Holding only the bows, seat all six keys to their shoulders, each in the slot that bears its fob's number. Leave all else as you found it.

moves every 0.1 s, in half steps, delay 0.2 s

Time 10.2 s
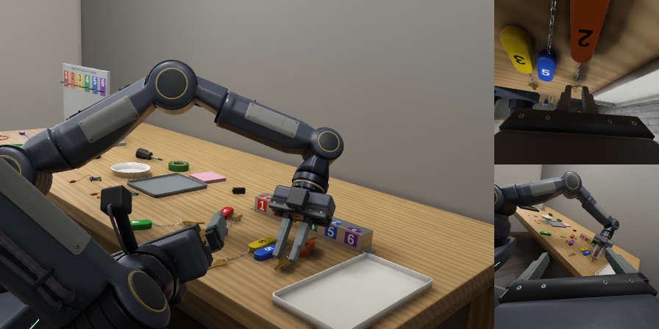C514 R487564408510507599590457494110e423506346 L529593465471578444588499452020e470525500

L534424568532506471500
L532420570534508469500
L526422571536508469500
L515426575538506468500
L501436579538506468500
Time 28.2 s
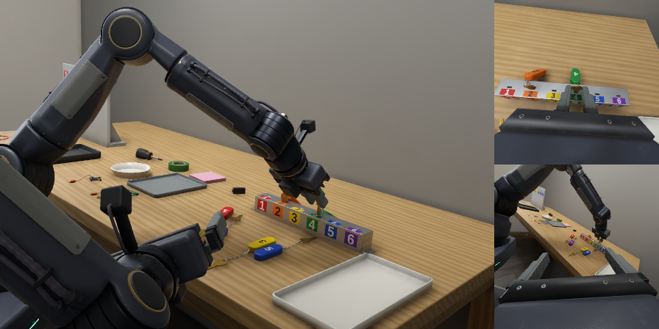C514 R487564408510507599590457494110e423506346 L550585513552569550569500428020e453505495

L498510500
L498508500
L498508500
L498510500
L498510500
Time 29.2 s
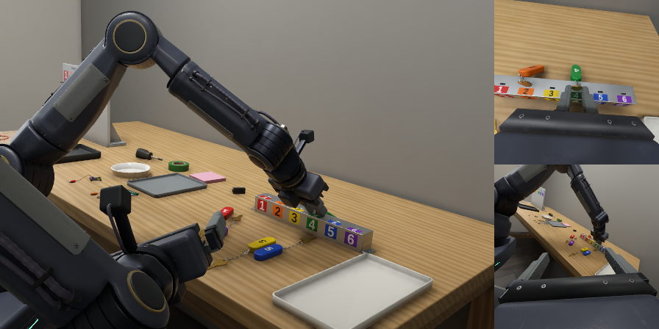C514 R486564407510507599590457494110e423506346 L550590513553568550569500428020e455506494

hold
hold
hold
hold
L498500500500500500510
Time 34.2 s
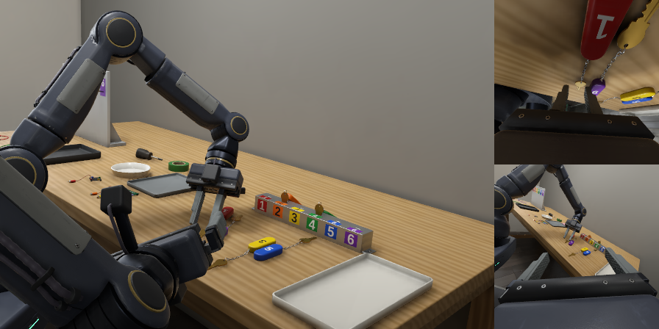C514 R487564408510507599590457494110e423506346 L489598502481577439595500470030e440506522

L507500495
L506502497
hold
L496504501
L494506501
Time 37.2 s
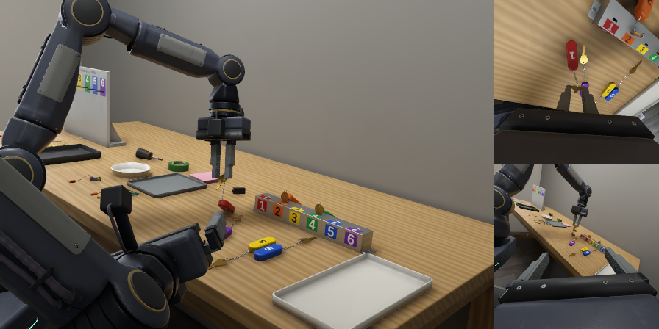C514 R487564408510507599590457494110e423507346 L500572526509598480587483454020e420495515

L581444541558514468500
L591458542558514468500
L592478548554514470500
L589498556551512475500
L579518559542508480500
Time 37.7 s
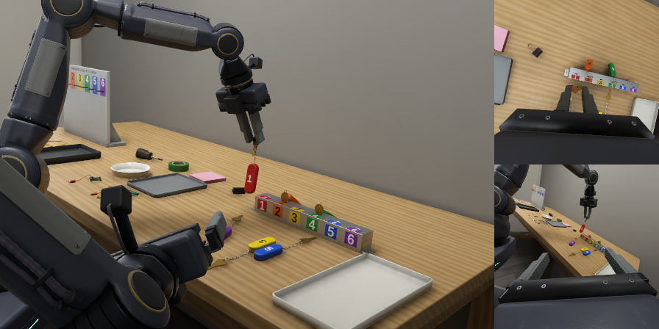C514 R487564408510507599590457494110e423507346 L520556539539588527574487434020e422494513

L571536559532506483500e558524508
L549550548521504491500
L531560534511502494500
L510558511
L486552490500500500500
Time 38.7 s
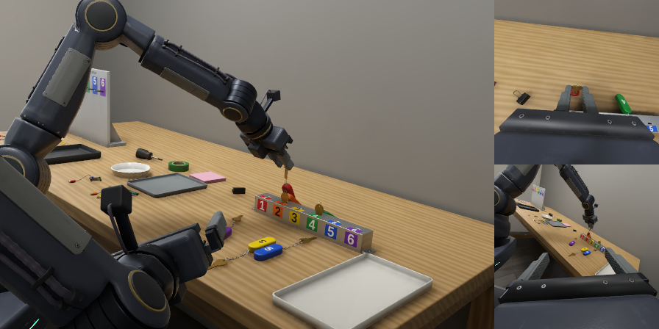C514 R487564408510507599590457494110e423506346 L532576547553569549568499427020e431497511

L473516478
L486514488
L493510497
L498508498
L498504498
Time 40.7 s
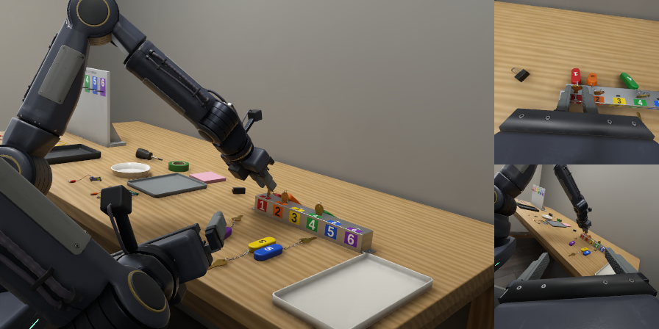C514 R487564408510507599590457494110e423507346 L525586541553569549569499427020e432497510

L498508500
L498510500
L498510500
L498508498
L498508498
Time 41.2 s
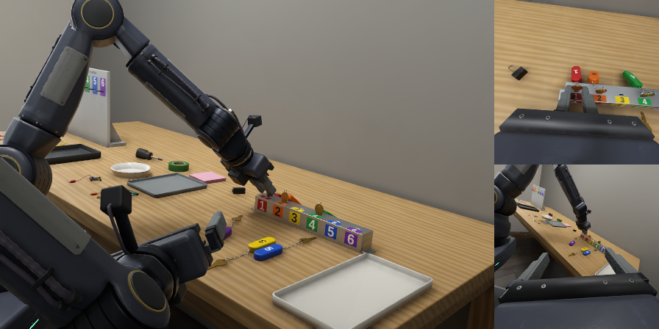C514 R487564408510507599590457494110e423507346 L525589541553570549569499427020e434497510

L498510500
L498510500
L498498500
hold
hold
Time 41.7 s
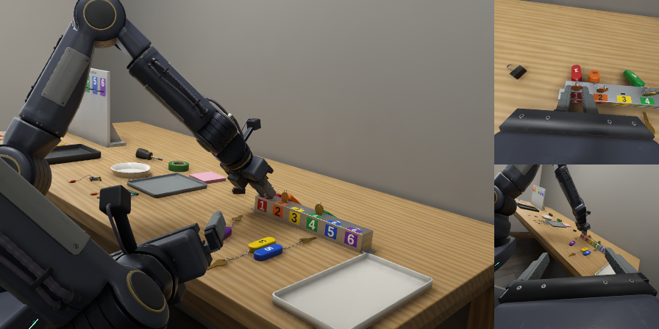C514 R487564407510507599590457494110e423507346 L525590541553569549569499427020e434497510

hold
hold
hold
L498500500500500500510
hold
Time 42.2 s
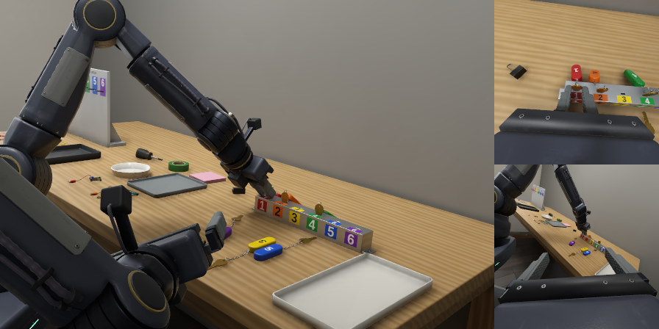C514 R487564408510507599590457494110e423507346 L525590541553570549569499427020e434498510

hold
hold
hold
hold
hold
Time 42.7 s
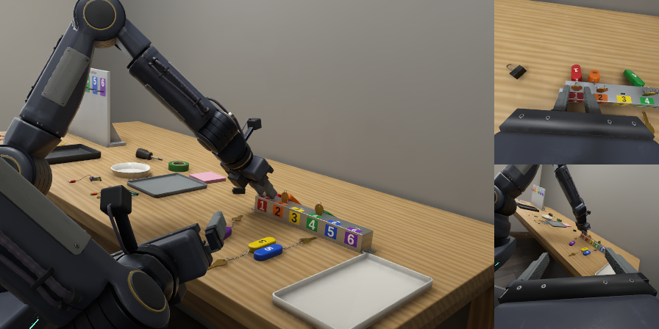C514 R487564408510507599590457494110e423507346 L525590540553569549568499427030e434498510

hold
L494492499
L491482495
L492470489502504502500
L490464485507508505500
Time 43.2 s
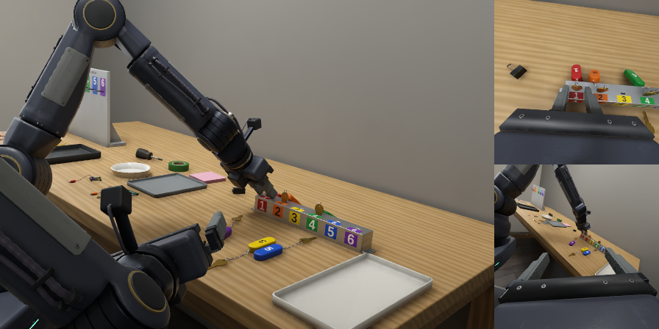C514 R487564408510507599590457494110e423507346 L524589540553570549569499427030e433497510

L493466479514518512500
L498470474521528521500
L506480473528538528500
L510488472535546531500
L512492472537548535500
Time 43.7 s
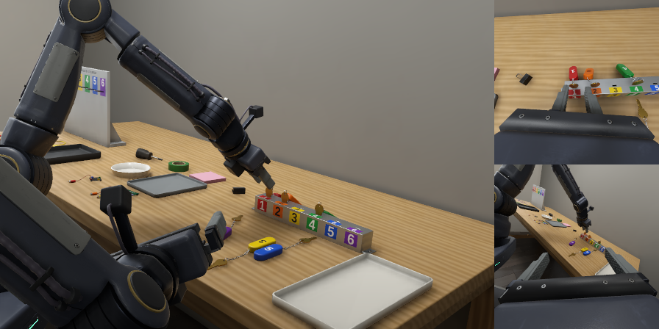C514 R487564408510507599590457494110e423507346 L523581535552570549554517418030e428495509

L512492470538550537500
L514492470538550537500
L514492470537552535500
L514492470535550535500
L514492472537550535500
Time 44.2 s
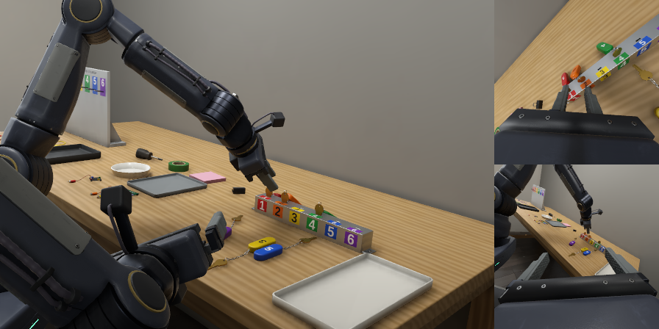C514 R487564408510507599590457494110e423507346 L527579527551571549501556417030e432496508

L516494471537550535500
L516496471537550535500
L516500469535550535500
L516504469535550535500
L516508467538552537500
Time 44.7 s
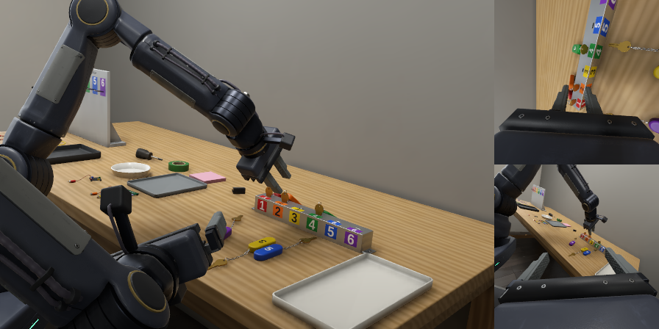C514 R487564408510507599590457494110e423507346 L532578519550571549446570453030e437497506

L516510467535552535500
L518512467535552535500
L518510469535550535500
L518510467535550535500
L518512467533550536500
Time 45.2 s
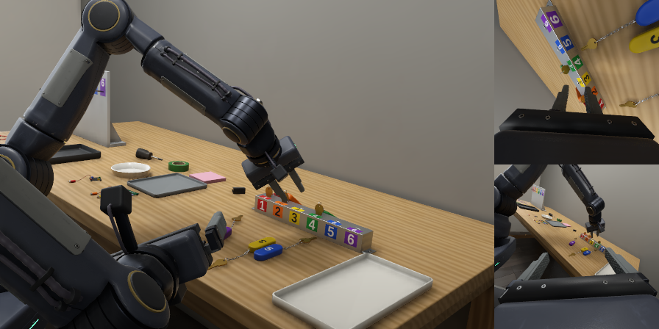C514 R487564408510507599590457494110e423506346 L537581510549572549415551511030e444500503

L517512465533552536500
L516514469533548532500
L513522476526538525500
L509528480519528520500
L505532489512518512500
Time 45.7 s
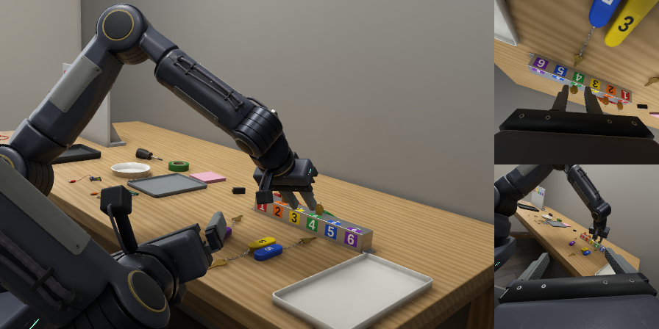C514 R487564408510507599590457494110e423506346 L542585501548573549421511561030e452505500

L501534494
L498526500500502502500
L498516500
hold
hold
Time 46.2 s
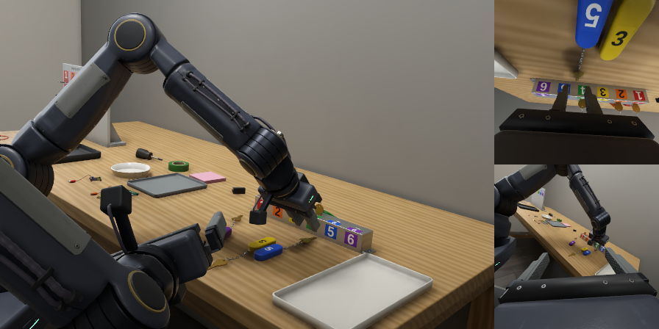C514 R487564408510507599590457494110e423506346 L544593499547573549428500570030e456508498

hold
L498502500
L498508500
L496516503
L496520503
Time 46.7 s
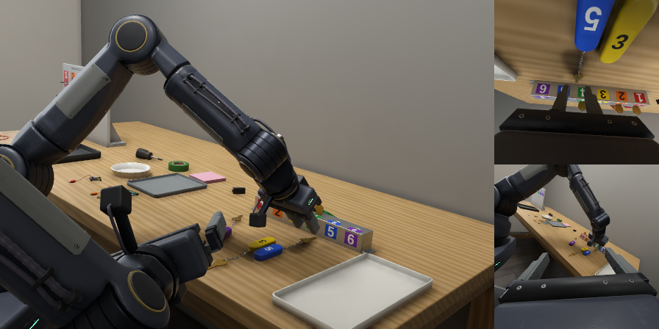C514 R487564408510507599590457494110e423506346 L544594499547573549428500570030e456508498

L498518500
L498516498e510510503
L498512500
L498508500
hold
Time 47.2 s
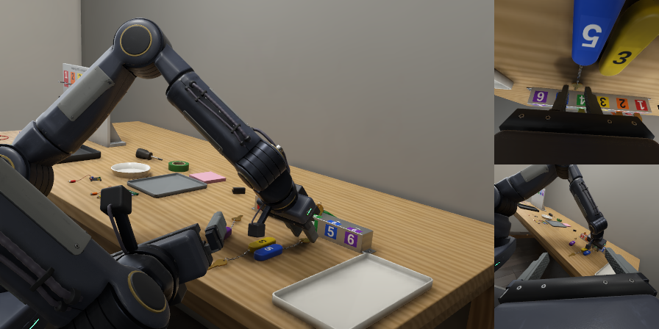C514 R487564408510507599590457494110e423506346 L543599499547573549428500570030e458510498

hold
L498500500500500500470
hold
hold
hold
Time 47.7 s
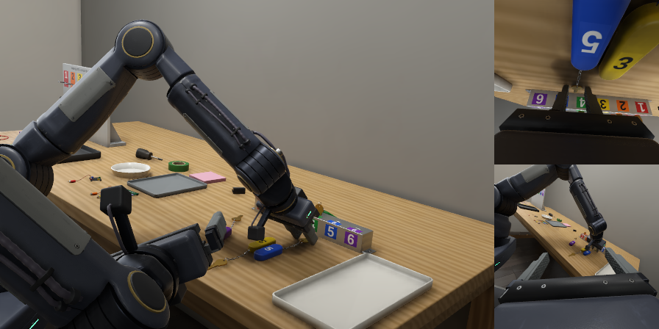C514 R487564408510507599590457494110e423506346 L543600499547573549428500569030e459510498

hold
hold
hold
hold
L498494498
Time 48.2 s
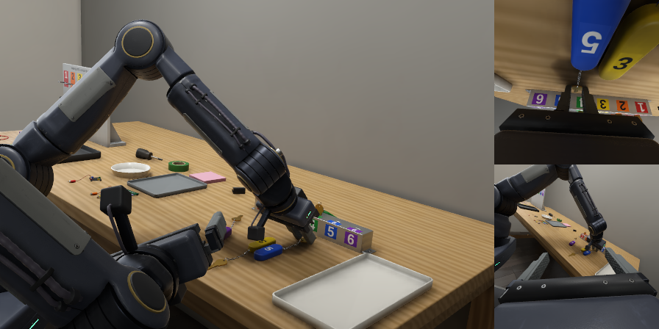C514 R487564407510507599590457494110e423506346 L543600499547573549428500569020e459510498

L493486495500500498500
L486474488495494495500
L479464481491488491500
L472452474486478486500
L463446467479468481500
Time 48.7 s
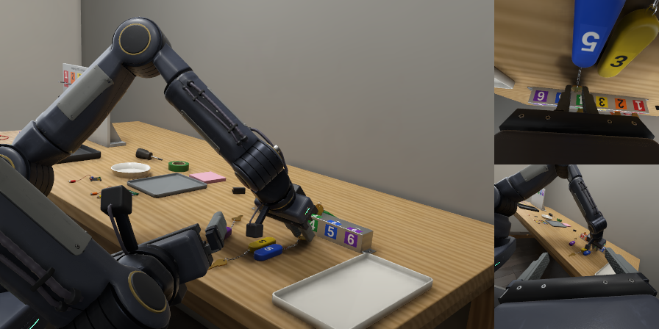C514 R487564408510507599590457494110e423506346 L541596497548573549426504567020e455507498

L458442462472460474500
L456440460469454468500
L456436460467450466500
L456436464465448467500
L461434467465448467500
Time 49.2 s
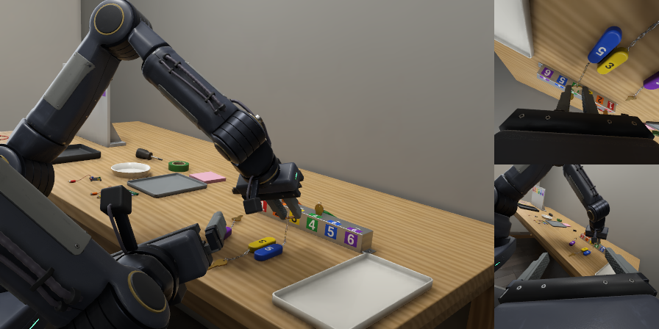C514 R487564408510507599590457494110e423506346 L531581487549573548413536533020e444499497

L467434470465448467500
L483442482465448467500
L501452496465448467500
L522464513465448467500
L540472527465450467500
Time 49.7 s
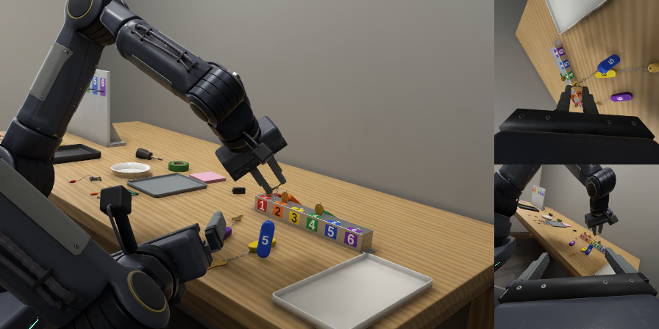C514 R487564407510507599590457494110e423507346 L524564480548573548428564475020e436495496

L554480539465450467500
L563484546465448465500
L568486549467450464500
L568486549465450467500
L566486549465450467500
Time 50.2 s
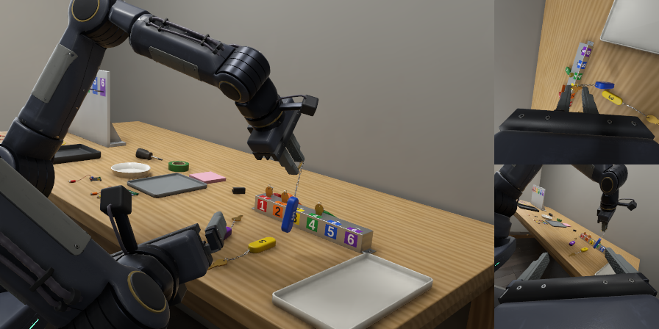C514 R487564407510507599590457494110e423506346 L537558489549574547475564427020e441497496

L566488549465450467500
L566494551465448465500
L566498551465448465500
L562504552467452468500e549540503
L562510554469456470500e551546507
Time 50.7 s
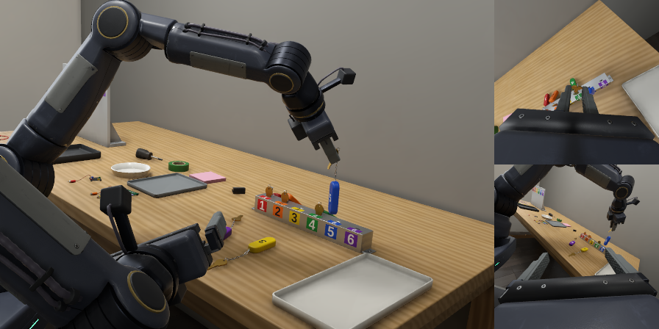C514 R487564408510507599590457494110e423506346 L556556503549574547533534412020e453504494

L558524550474464475500
L551534545481472480500
L540546537488482488500
L523552523495490493500
L500550502497496496500
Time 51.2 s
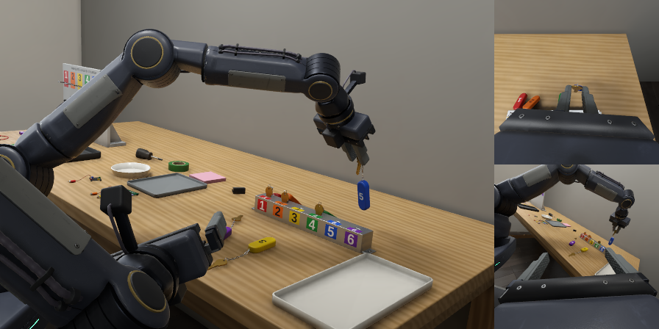C514 R487564408510507599590457494110e423506346 L572563517549574546567502425020e466517496

L479544483
L461532465
L447522453
L447516453
L451516456
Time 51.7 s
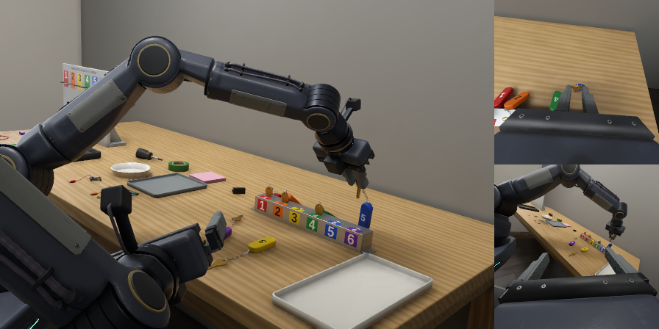C514 R487564408510507599590457494110e423506346 L569575513550573546569499427020e462513494

L463516469
L475514479
L486512490
L495508497
L498506498
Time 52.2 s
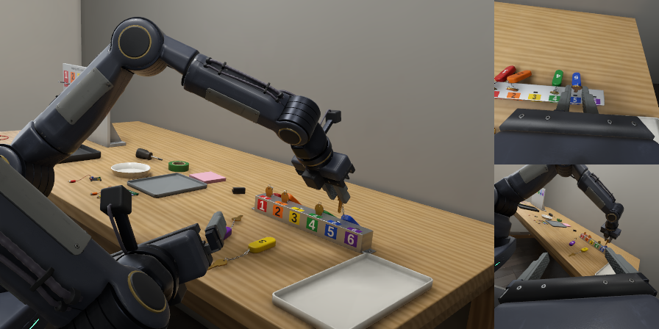C514 R487564408510507599590457494110e423506346 L559579504550574546569499427020e458508491

L498504500
hold
hold
hold
L498500500
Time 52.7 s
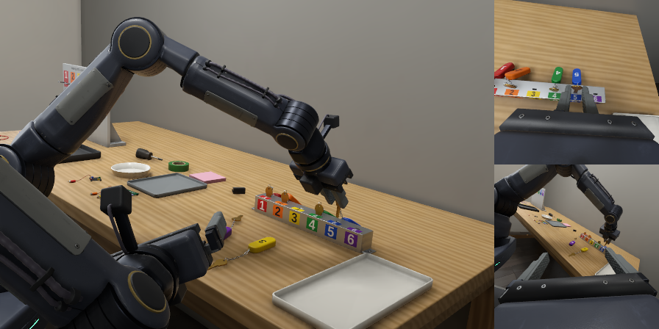C514 R487564408510507599590457494110e423506346 L559581504549574546569499427020e458508491

L500502502
L500506502
L498506500
L498508500
L498508500
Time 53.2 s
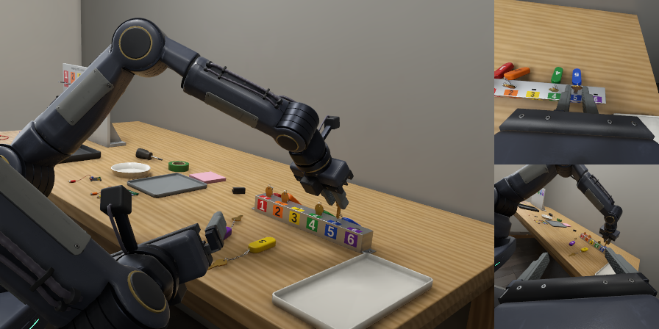C514 R487564408510507599590457494110e423506346 L559582504549574546569499427020e459509491

L498510500
L498508500
L498508500
L498510500
L498510500
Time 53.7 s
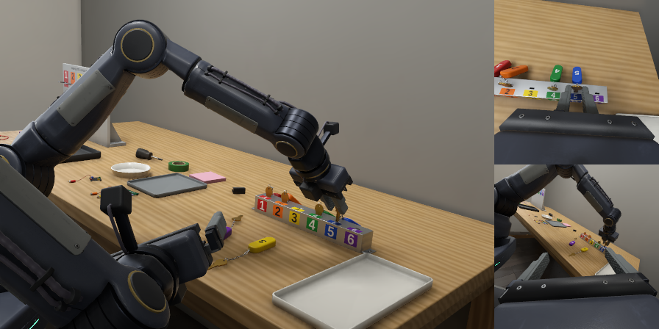C514 R487564408510507599590457494110e423506346 L559585504549574546569499427020e460510491

L498508500
L498508500
L498510500
L498510500
L498508500
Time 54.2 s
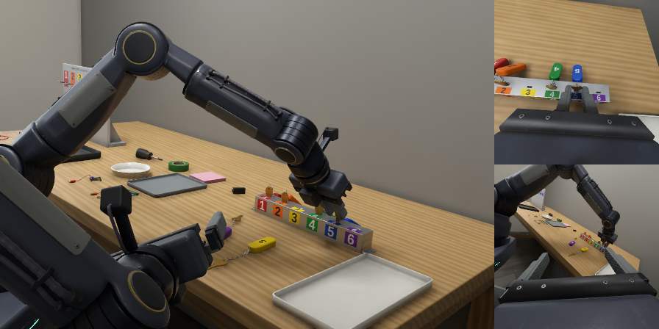C514 R487564408510507599590457494110e423506346 L559588504549574546569499427020e461511490

L498508500
L498508500
L498510500
L498498500500500500500
hold
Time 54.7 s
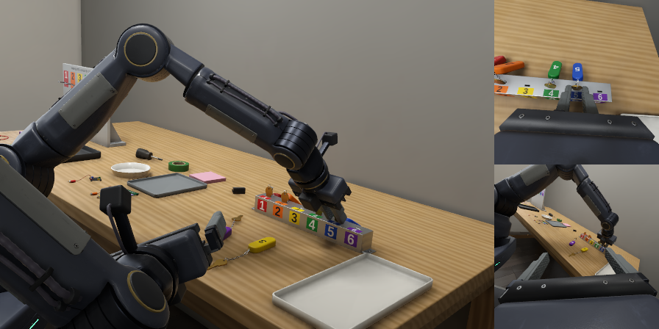C514 R486564407510507599590457494110e423506346 L559590504550573546569499427020e461511490

hold
hold
hold
hold
L498498500500500500510
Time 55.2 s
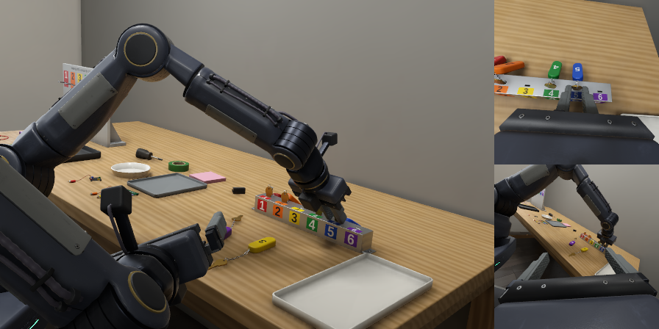C514 R487564408510507599590457494110e423506346 L559590504550573546569499427020e461511490

hold
hold
hold
hold
hold
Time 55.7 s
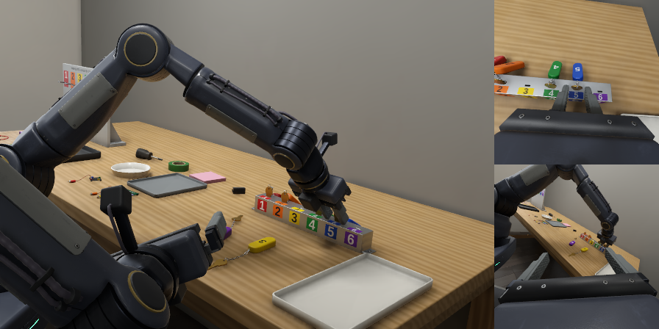C514 R487564408510507599590457494110e423506346 L559590504550573546569499427030e461511490

L496492499
L491482495
L482470488496500503500
L473464480491500509500
L453464470482500519500
